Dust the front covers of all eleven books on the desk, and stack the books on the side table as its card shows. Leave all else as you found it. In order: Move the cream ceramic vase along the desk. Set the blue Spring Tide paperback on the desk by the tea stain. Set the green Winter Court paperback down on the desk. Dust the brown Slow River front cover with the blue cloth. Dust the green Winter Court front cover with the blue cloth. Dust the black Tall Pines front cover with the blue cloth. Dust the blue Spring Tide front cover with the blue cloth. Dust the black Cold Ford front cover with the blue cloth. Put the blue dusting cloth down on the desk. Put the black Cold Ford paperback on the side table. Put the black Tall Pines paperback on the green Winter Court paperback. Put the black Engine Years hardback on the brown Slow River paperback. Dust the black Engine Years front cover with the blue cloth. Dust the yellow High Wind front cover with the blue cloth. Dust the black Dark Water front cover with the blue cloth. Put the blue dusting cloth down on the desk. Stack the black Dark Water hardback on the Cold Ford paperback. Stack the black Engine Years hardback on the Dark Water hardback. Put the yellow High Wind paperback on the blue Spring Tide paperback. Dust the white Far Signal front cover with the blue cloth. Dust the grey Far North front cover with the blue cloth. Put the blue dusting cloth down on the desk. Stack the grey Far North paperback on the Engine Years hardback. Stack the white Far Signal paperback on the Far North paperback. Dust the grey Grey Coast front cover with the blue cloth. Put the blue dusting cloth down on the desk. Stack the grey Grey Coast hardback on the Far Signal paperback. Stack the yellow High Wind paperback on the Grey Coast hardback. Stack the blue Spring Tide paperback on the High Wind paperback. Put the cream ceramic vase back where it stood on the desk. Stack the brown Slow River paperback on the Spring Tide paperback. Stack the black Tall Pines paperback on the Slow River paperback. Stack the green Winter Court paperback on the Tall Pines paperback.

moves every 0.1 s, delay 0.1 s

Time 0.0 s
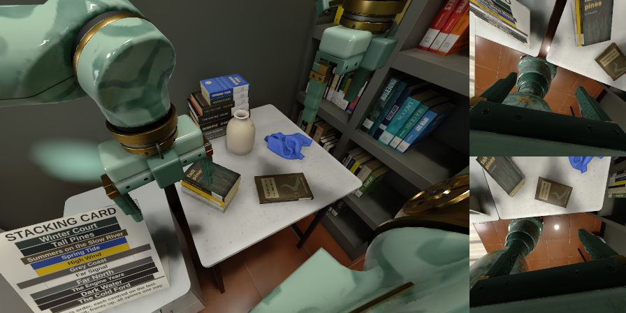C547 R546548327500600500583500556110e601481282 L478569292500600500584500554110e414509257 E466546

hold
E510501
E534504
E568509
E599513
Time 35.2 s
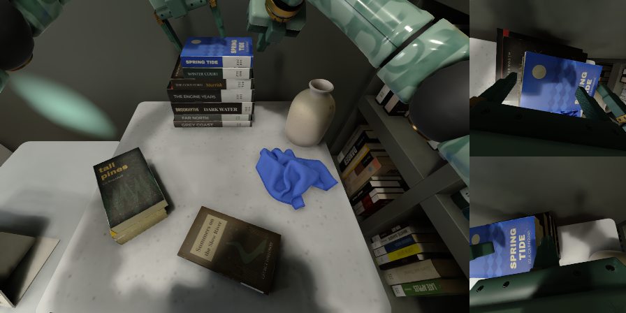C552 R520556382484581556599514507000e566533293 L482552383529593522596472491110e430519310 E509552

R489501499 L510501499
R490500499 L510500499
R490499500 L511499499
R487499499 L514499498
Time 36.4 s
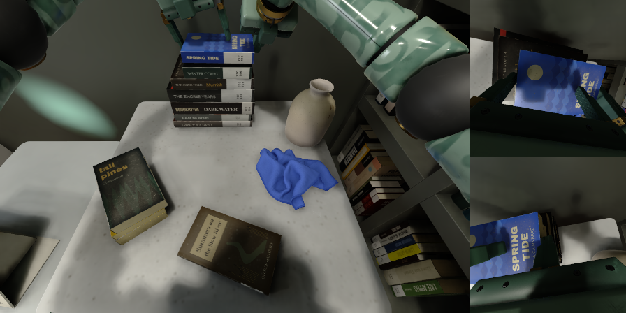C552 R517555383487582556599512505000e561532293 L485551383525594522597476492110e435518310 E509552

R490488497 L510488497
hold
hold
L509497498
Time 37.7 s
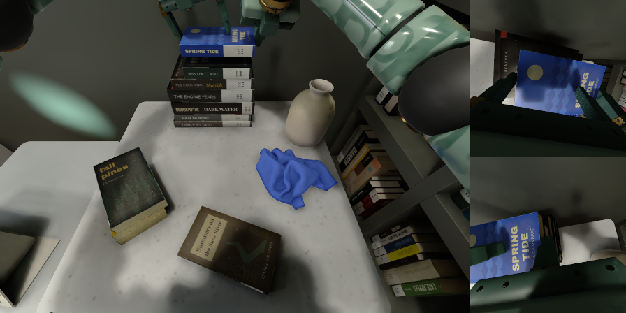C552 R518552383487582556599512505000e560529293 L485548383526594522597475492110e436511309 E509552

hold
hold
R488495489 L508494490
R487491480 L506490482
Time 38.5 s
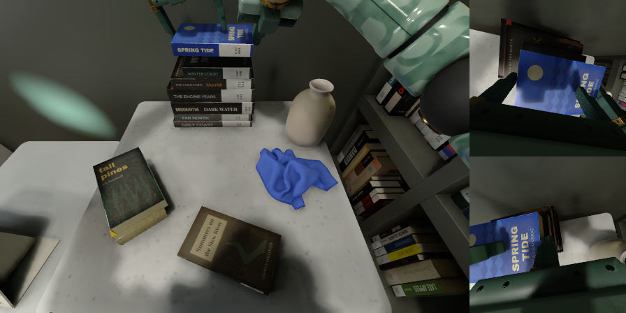C552 R515546372487581557599512505000e568529293 L483543373525594523597476492110e424503303 E509552

R481499449 L497496449499501496500
R481518454 L497516454
R483537466 L499535466
R485547477498496503500 L501545478498501496500
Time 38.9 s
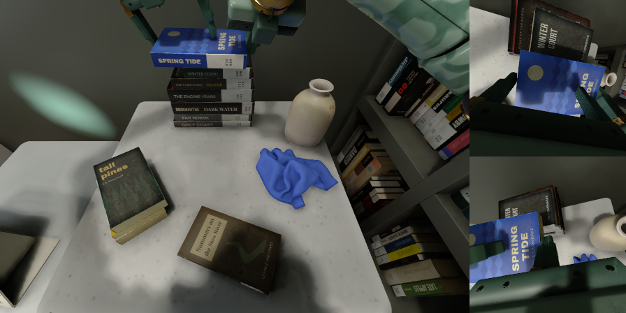C552 R510547352487581558599512505000e578530291 L477543352525594524597476492110e404500294 E509552

R487553483 L502551484
R487554484 L502552486
R487553484 L502552485
R487553484 L502552485
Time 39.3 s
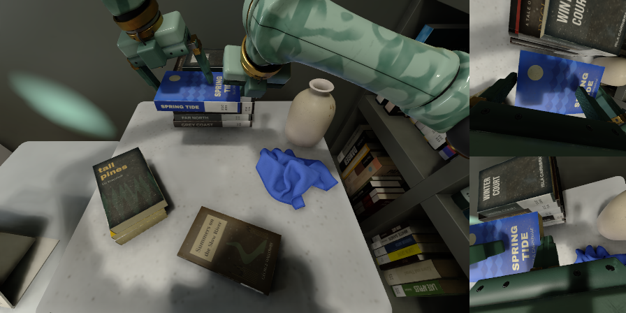C552 R508566347486581557599513506000e581540291 L475562346526594523597475492110e399508295 E509552

R487553485 L502552486500500497500
R487553485500497503500 L502552487
R487551486 L502550487e495523503
R488547487 L503547488e498523504
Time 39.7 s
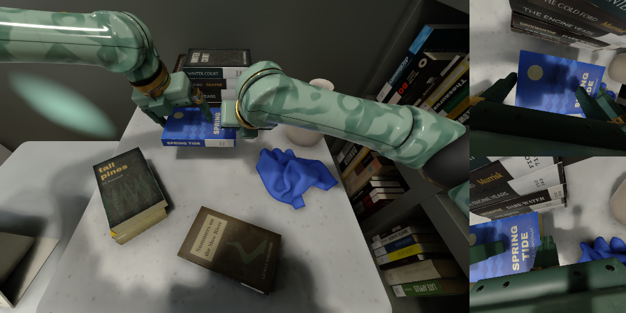C552 R506589342486581557599513506000e581554289 L473585342525594523597476493110e396518296 E509552

R489536490500497502500 L504535492e500519504
R491524494 L506523495e500514503
R492510496 L507510498e501507502
R492502496
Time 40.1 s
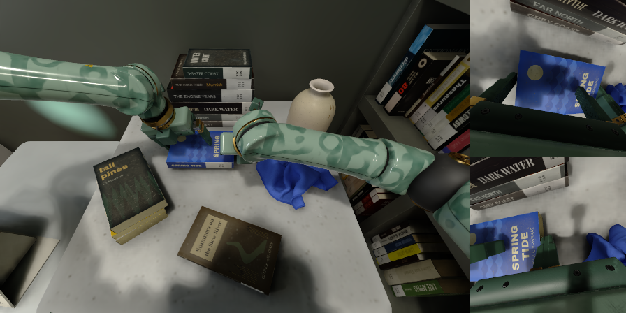C552 R505605340486581557599512507000e581563286 L472601339526594523597475493110e395525297 E509552

R492499496 L507498498
hold
hold
hold
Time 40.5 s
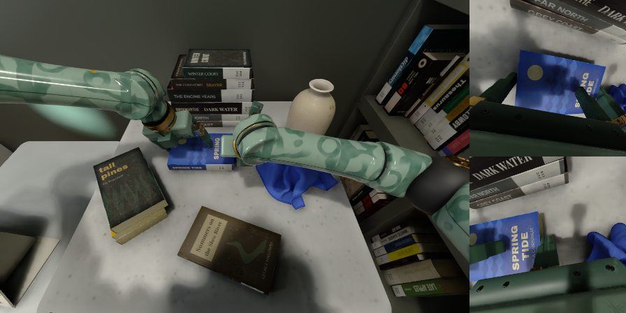C552 R505606340486581557599512507000e581564286 L472602339526594523597475493110e395526298 E509552

R492500497 L507499499
R492502497 L507502499
R492504497 L507503499
R492504497 L507502499
R500499499500500500500 L500499499500500500500
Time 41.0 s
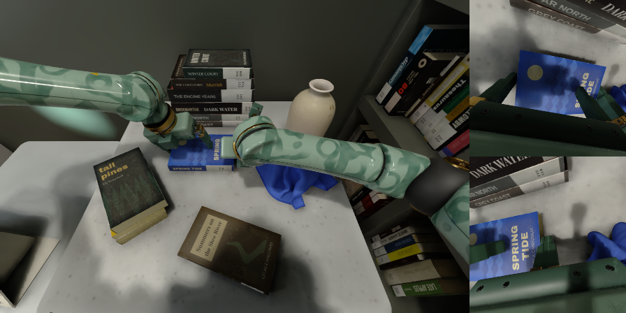C552 R505608340486581557599513507000e581565285 L472604339526594523597475493110e396526298 E509552

hold
hold
hold
hold
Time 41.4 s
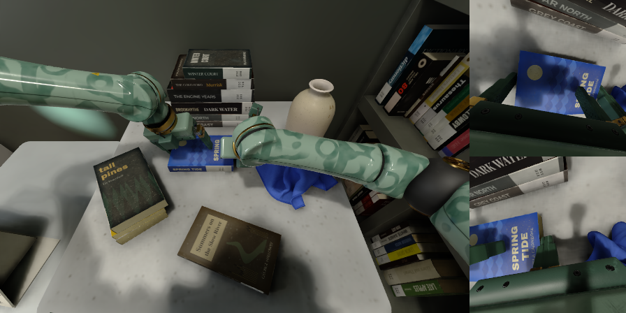C552 R505608340486581557599512507000e581565285 L472604339525594523597476493110e396526298 E509552

hold
hold
R503500499 L497500500
R506500499 L494500500
R509499500 L491499499
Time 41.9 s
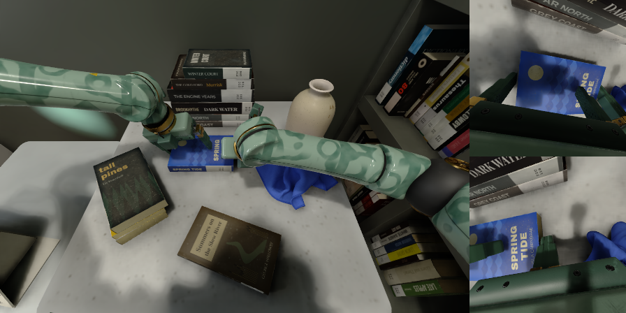C552 R506608340486581556599512507000e581565285 L471604339525594522597476493110e395526298 E509552

R510499500 L490499499
R507499500 L493499499
R503499499
hold
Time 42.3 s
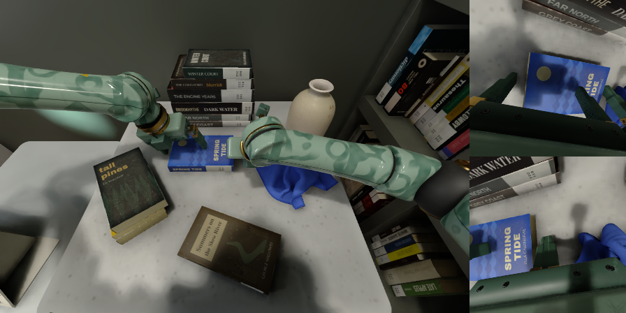C552 R509608340485581556599513507000e584565284 L468604339526594522597475493110e392527296 E509552

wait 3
R500500500
hold
R500500500
hold
hold
R500494500 L500494500
R500487499 L499487500
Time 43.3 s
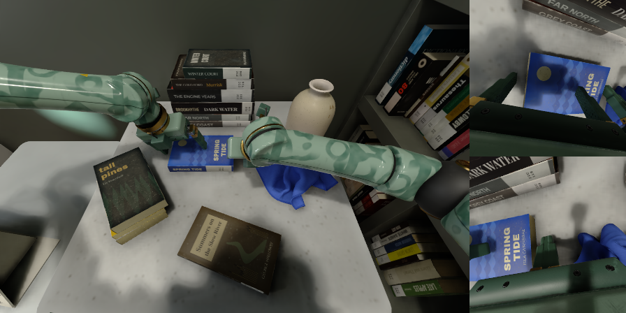C552 R509608340486581556599513507000e584565284 L468604339526594522597475493110e392527296 E509552

R501476499 L499476500
R502467499 L499467499
R502463500 L499462499
R500463500 L500463499
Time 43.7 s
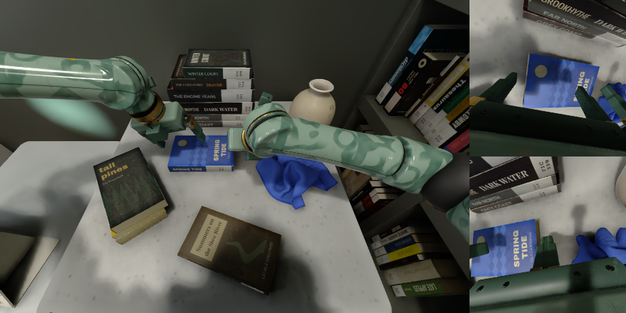C552 R509599340485581557599513507000e585561285 L467595339526594523597475493110e391523294 E509552

R500471500 L500471499
R500481499 L500481500
R500491499 L500491500
hold
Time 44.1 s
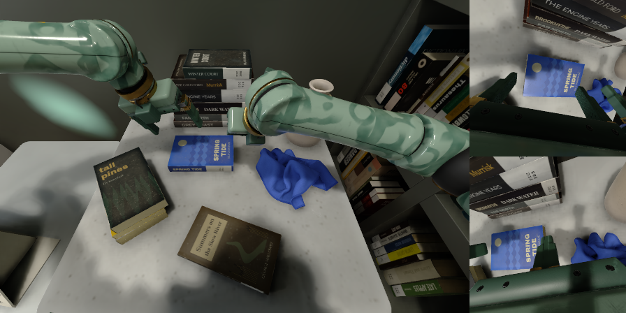C552 R509587340485581557599513507000e585554288 L467583339525594523597475493110e390518292 E509552

hold
hold
B500500505
B500499517
B501498528
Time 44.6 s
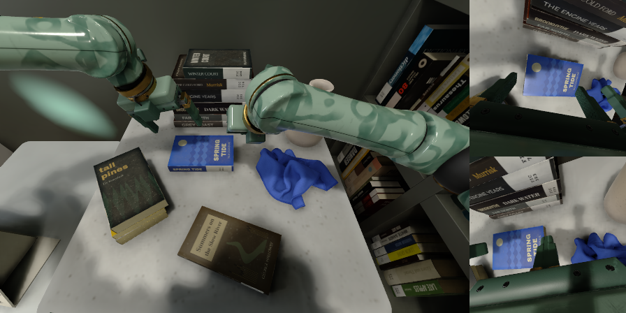C552 R509586340485581556599513507000e585553288 L467582339525594522597476493110e390518292 E509552

B501498529
L500499500 B501499518
hold
hold
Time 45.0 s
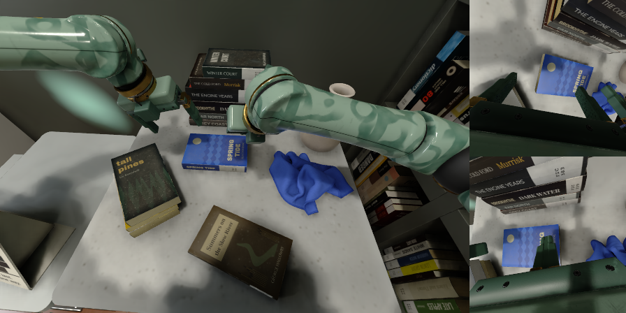C552 R509586340485581556599513507000e585553288 L467582339526594522597475493110e390518292 E509552

hold
hold
R501492501 L501493502500500500497
R503483504499500500500 L502485504501500500489
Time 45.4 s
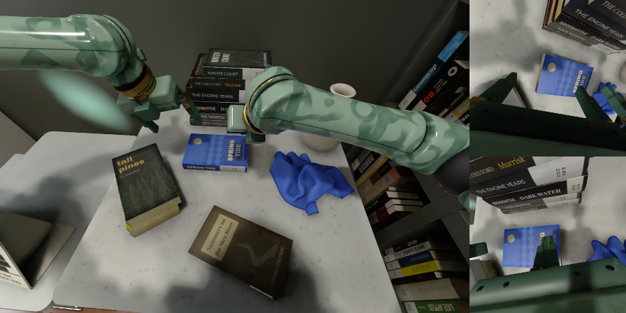C552 R509586340485581556599513507000e585553288 L467582339525594523597475493110e390518292 E509552

R506469508 L502472509
R507458511498501500500 L503462512501501500491
R508451513497501500500 L504455515501501501500
R508449514497501500500 L504454516501501501491
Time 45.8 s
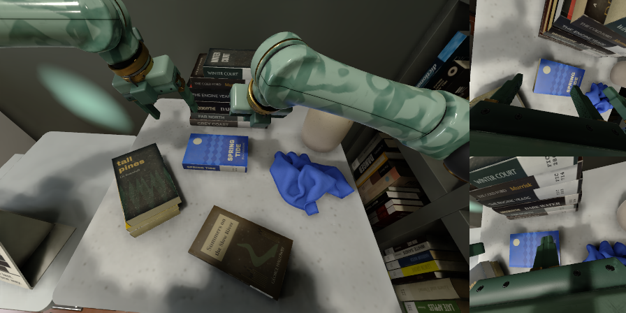C552 R511574343485582555599513507000e585546289 L468572343526594523597475493090e392514292 E509552

R509449514498501501500 L505454516502501500500
R510450516497501501500 L505456518502501500478
R514459523496501501500 L507463526503501501500
R519470532495501501500 L510473536503501501473
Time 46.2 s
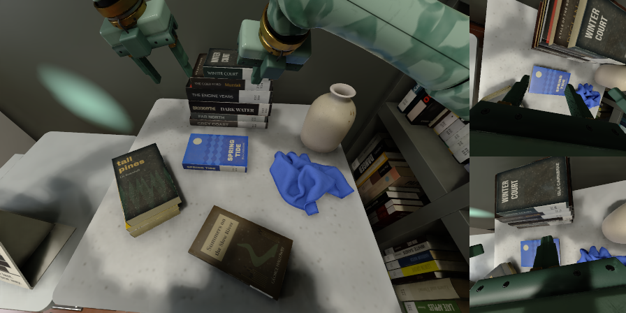C552 R515553349485584551599515505000e584532290 L470553350525593525597476491059e397506293 E509552

R524486539494502501500 L513488545504502501500e534495518
R527499543493502501500 L514501549505502502478e536504521
R526510542493502502500 L513511548505502502500e535513522
R524516539494502502500 L512517544505502501491
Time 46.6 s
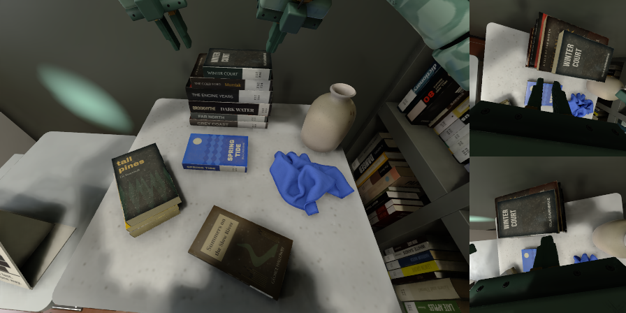C552 R524546364484589543598517502000e577527291 L475546367524593528597479487009e411504300 E509552

R518516529496502501500 L509516533504501501500
R512510518498501500500 L505511521
R506504508 L502505509502500500500
R502501502501501499500
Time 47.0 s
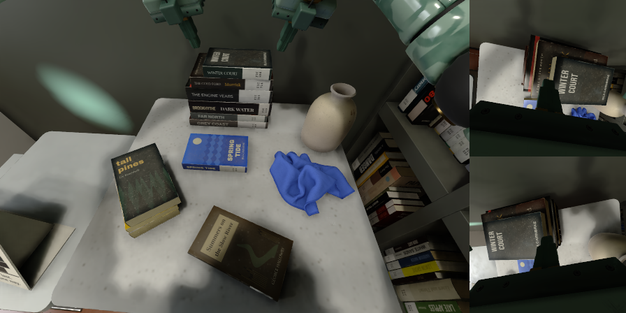C552 R532552376481592535598520499000e567526292 L480552381524592531597480484000e423510306 E509552

hold
L500499500
hold
hold
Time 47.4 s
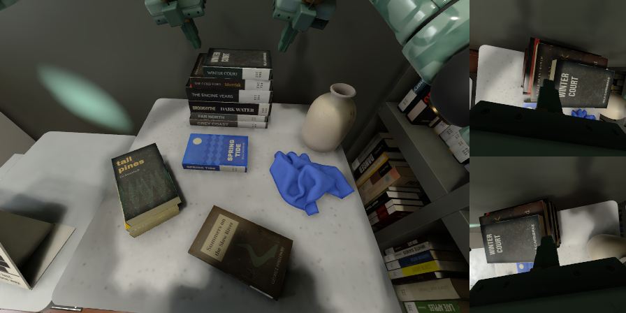C552 R533553377482592536598520498000e567526293 L480553382524592532597480484000e423511307 E509552

R500505500 L500506499
R499512500 L500512500500501500500
R499518500 L501518500
R499521500 L501521500
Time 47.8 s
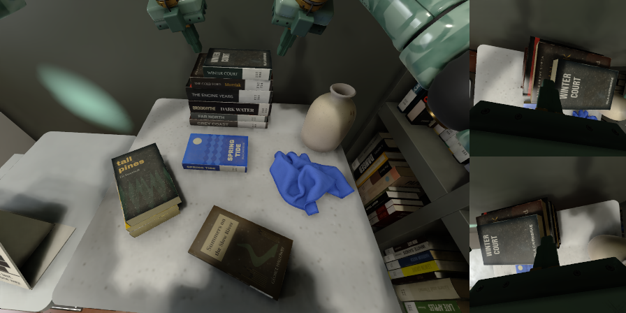C552 R533556377483592536598519498000e567527293 L480556382524592532597480483000e423512307 E509552

R499520500 L501521499
R498518499 L501517499
R495511499 L504511499
R492504500 L508504499e505498500
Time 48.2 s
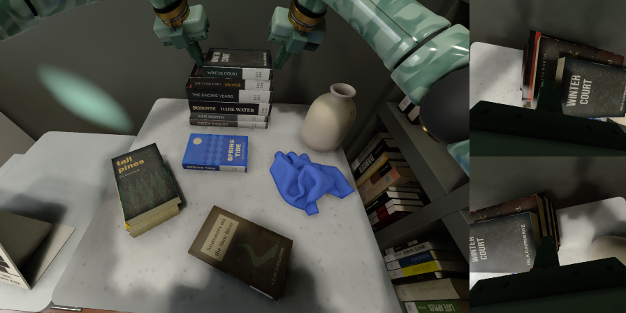C552 R532565377483592536598519498000e569533293 L481564382524592532597480483000e422516308 E509552

R490499500 L510500498
R490498500 L511499498
R489499500500500501500 L511499498
R486499500 L513499498
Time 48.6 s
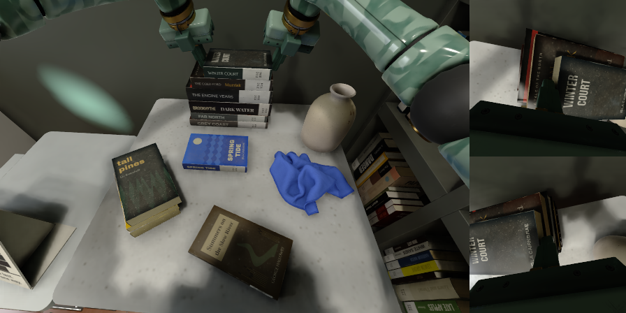C552 R530565378484592536598518497000e567533294 L483565383523592532597481484000e424516309 E509552

R486499499 L513499497
hold
hold
R487493498 L512493497
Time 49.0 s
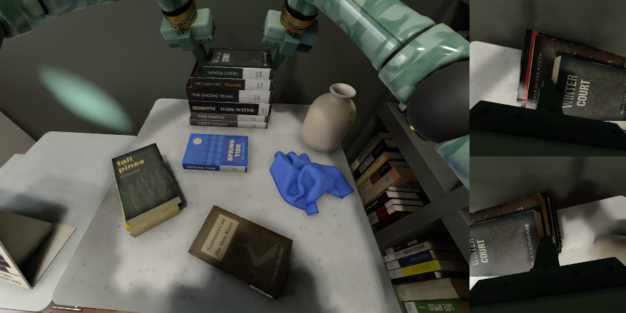C552 R530565378486592536598517496000e565533294 L483565383521592533597483485000e425515309 E509552

R488488498 L511487497500502497500
R489483497 L510482496
R490482497 L509482496
R490487498 L509488496
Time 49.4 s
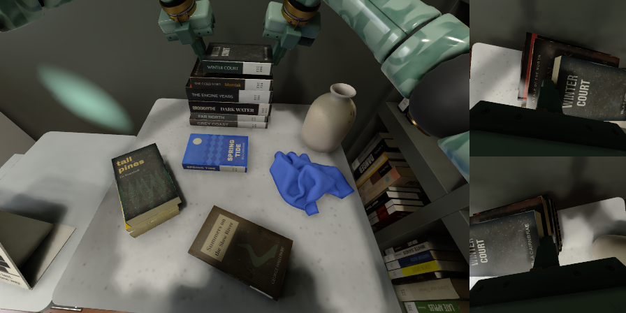C552 R530561378486592536598517496000e564530293 L483561383521592533597483485000e425514308 E509552

hold
R490498498
hold
hold
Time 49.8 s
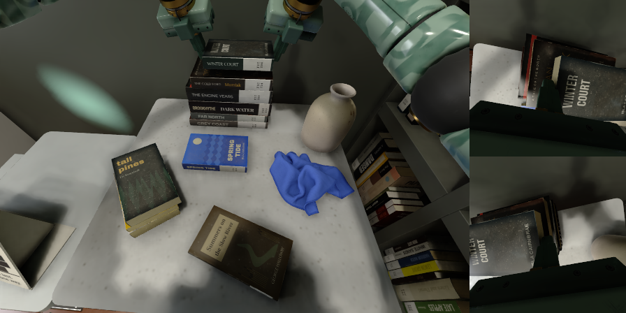C552 R530559378485592536598517496000e564529293 L483559383521592533597483484000e425513308 E509552

L509497497
B499500501
B498501503
B496501505
B495502506
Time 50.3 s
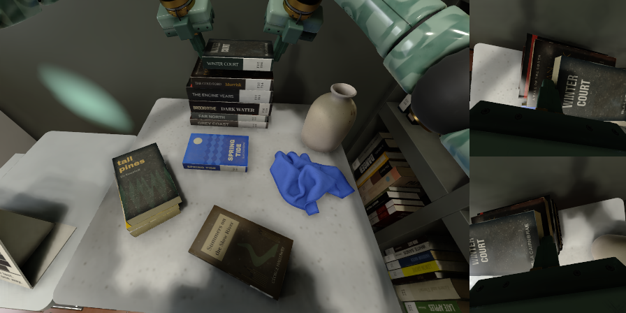C552 R530560378485592536598517496000e563529293 L483559383521592533597483484000e425513308 E509552

B493503508
B492503509
B491503510
B491503511
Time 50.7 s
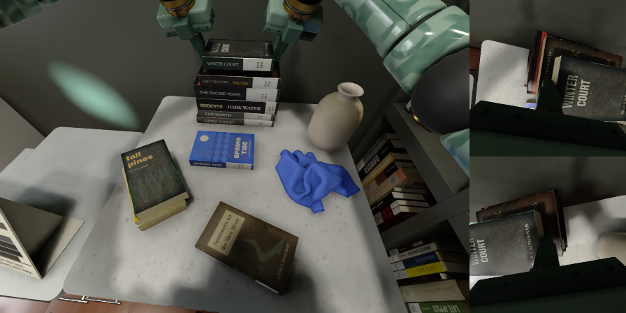C552 R530560378485592536598517496000e564529293 L483559383522592533597483484000e426513308 E509552

B490503511
B490503511
B490504511
B491504511
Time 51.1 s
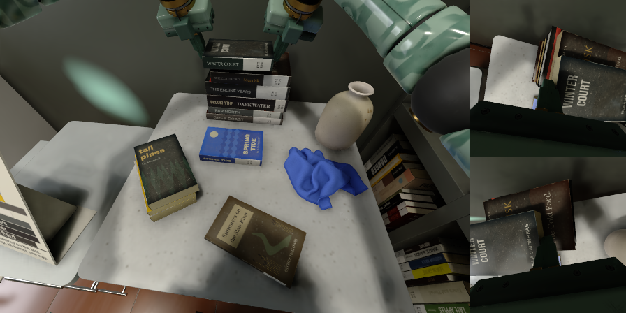C552 R530559378485592536598517496000e564529293 L483559383522592533597483484000e426513308 E509552

B492503510
B493502509
B493502508
B495502506
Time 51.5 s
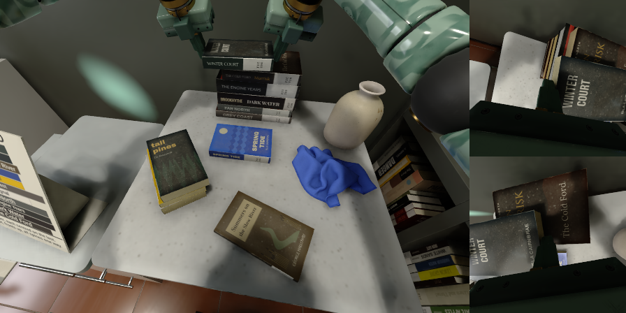C552 R530559378485592536598517496000e564529293 L483559383522592533597483484000e426513308 E509552

B497501504
hold
B499500501
B498501502
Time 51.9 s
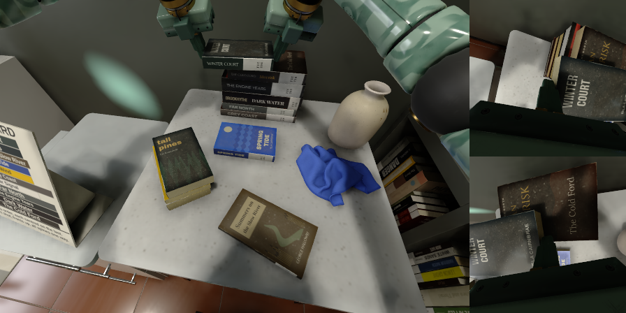C552 R530560378485592536598517496000e564529293 L483559383522592533597483484000e426513308 E509552

B496502504
B495502505
B494502507
B493502509
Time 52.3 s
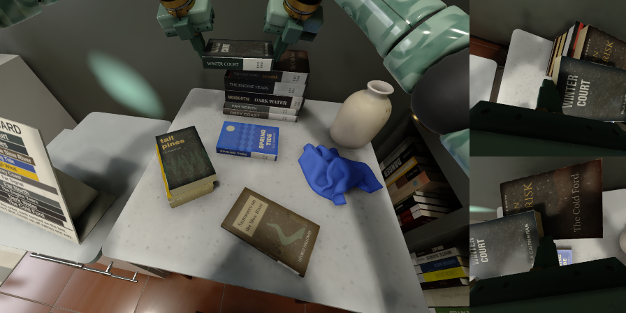C552 R530559378485592536598517496000e564529293 L483559383522592533597483484000e426513308 E509552

B492503510
B491504511
B490504511
B490503511
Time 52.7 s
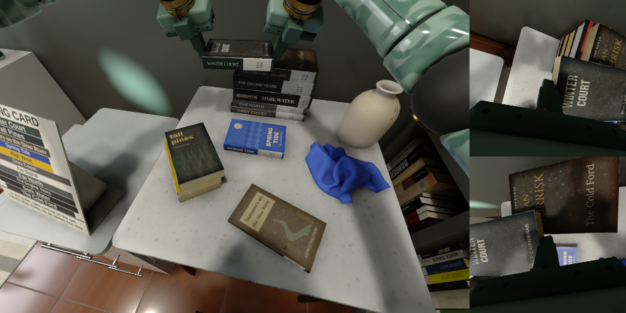C552 R530559378485592536598517496000e564529293 L483559383521592533597483484000e425513308 E509552

B490503511
B490503511
B491503510
B492503509
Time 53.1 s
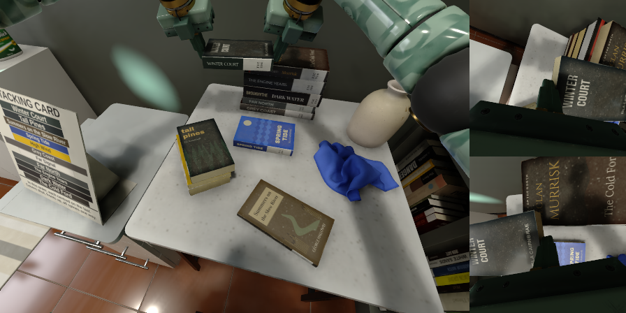C552 R530560378485592536598517496000e564529293 L483559383521592533597483484000e425513308 E509552

B494503508
B495502507
B496501505
hold
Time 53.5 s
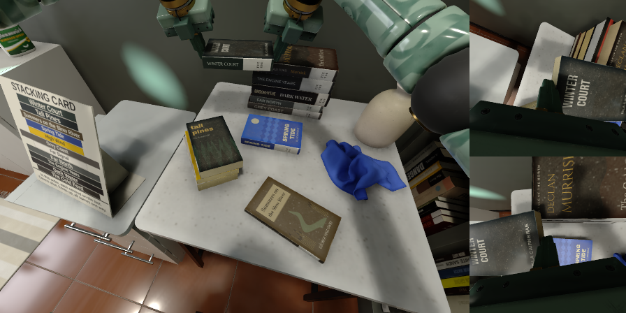C552 R530559378485592536598517496000e564529293 L483559383522592533597483484000e426513308 E509552

hold
B499501502
B497501504
B495502505
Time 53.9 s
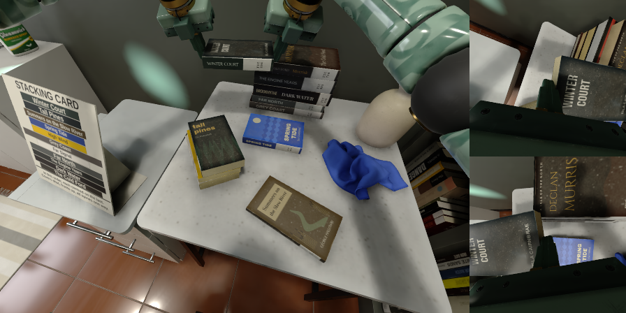C552 R530560378485592536598517496000e563529293 L483560383521592533597483484000e425513308 E509552

B494502506
B493502508
B492503510
B491503511
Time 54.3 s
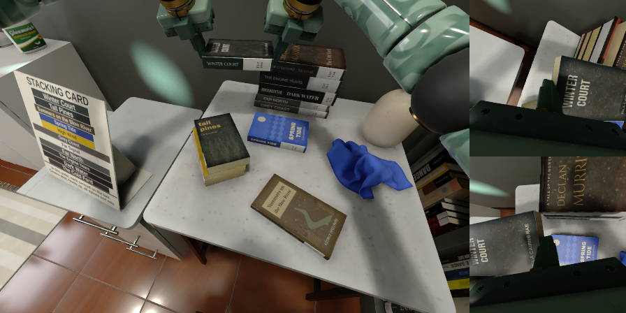C552 R530560378485592536598517496000e563529293 L483559383521592533597483484000e425513307 E509552

B490503511
B490504511
B490504511
B490503511
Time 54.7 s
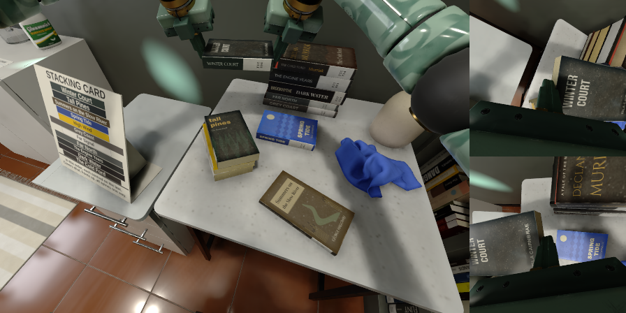C552 R530559378485592536598517496000e563529293 L483559383521592533597483484000e425513308 E509552

B491503511
B492503510
B493503508
B494502506
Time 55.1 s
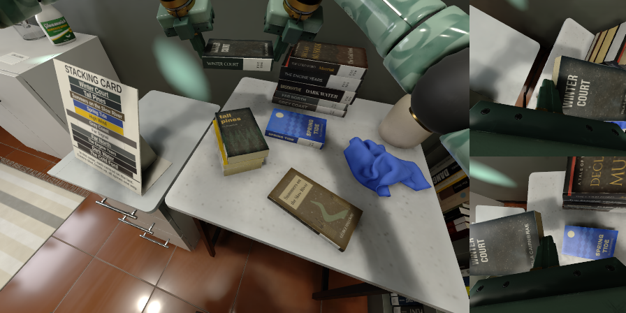C552 R530559378485592536598517496000e564529293 L483559383522592533597483484000e425513308 E509552

B496501505
B498501503
hold
B499501502
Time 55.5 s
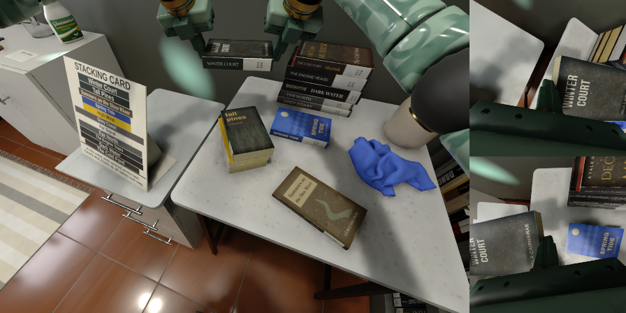C552 R530559378485592536598517496000e564529293 L483559383521592533597483484000e425513308 E509552

B497501504
B495501505
B494502507
B493503509
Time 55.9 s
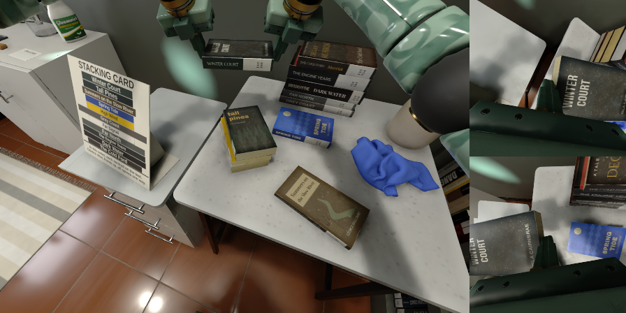C552 R530560378485592536598517496000e564529293 L483559383522592533597483484000e426513308 E509552

B491503510
B490503511
B490503511
B491503511
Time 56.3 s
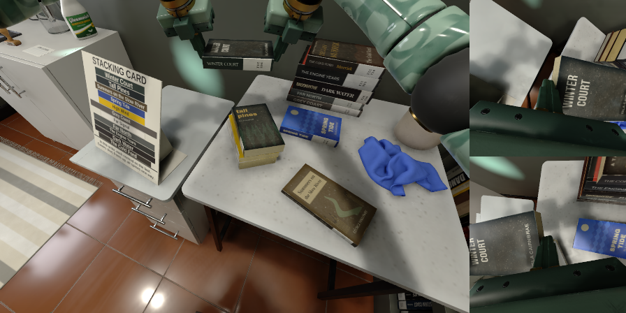C552 R530560378485592536598517496000e564529293 L483559383521592533597483484000e426513308 E509552

B491503511
B492503510
B493503508
B494502506
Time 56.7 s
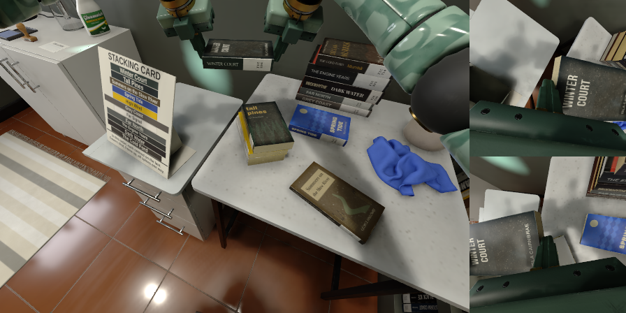C552 R530559378485592536598517496000e564529293 L483559383522592533597483484000e426513308 E509552

B496501504
hold
hold
R489498490501499503500 L509498490500503497500
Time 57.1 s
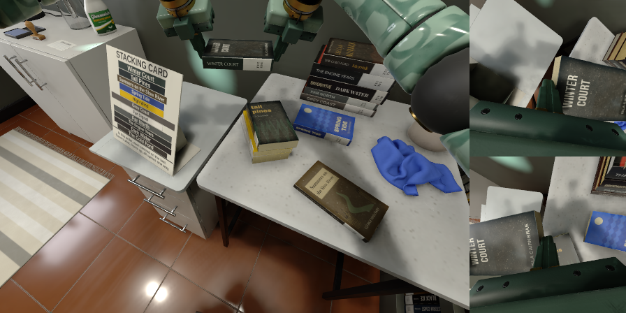C552 R530559378485592536598517496000e564529293 L483559383522592533597483484000e426513308 E509552

R489498478501501503500 L508497480500504497500
R488498462500502503500 L507496466500506497500
R488499449500503503500 L506497456499507497500
R487500440500504503500 L505497450499508497500
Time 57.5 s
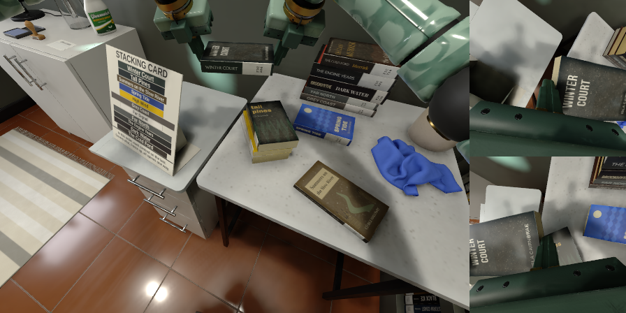C552 R529559370487592537598517493000e573532292 L483559376523592533597483481000e419512306 E509552

R488500438499504503500 L505497448499508498500
R489500438499504503500e517499495 L505497447498508498500e475493485
R490500438499505503500e525490489 L505498448498508497500e477494484
R490501439499505504500 L505500448498509497500
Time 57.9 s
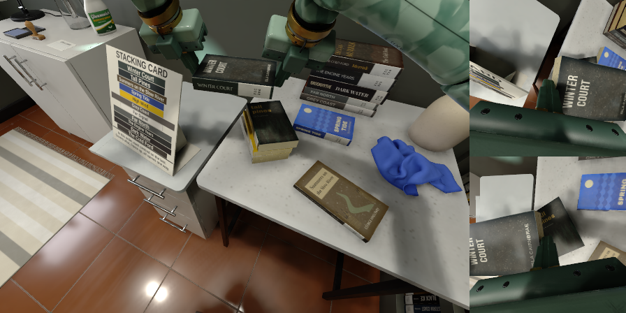C552 R527559347490592539597517484000e589534288 L481559357525592531595484472000e406509300 E509552

R491505440499505503500 L505504448498509498500
R492516445499505502500 L505514453498508498500
R493528451499505502500 L505527460498508498500
R494541464499505502500e504518500 L506541472498508498500
